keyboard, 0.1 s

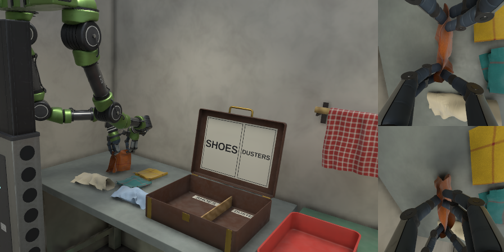R -335 617 1906, -26 95 16, 66 30 -69, 0, tips 0 -8 146, 12 11 146, -12 7 148. L -406 617 1838, -5 94 34, 67 28 -69, 0, tips 0 7 143, 12 -8 147, -12 -12 145. Base. Camera 1532, 1 23 97, 100 -5 0

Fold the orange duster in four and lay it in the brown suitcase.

R> a1 r7 l1 L> a1 r8
